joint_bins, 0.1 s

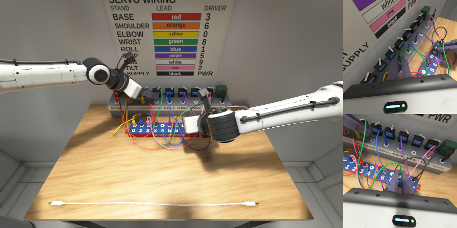R joints 96 32 -117 118 33 -64 99, 537 -84 872, 69 13 -71, 18 -98 0, 11. L joints 98 37 -112 87 98 -28 -1, 639 76 919, 47 -52 -71, -74 -67 0, 11. Torso joints 334. Base. Head 0 46. Camera 151 0 1305, 70 0 -72, 0 -100 0

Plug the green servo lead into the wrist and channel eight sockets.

127 128 128 127 127 128 128 1 127 128 128 127 128 129 128 0 128 128 128 128 128 128
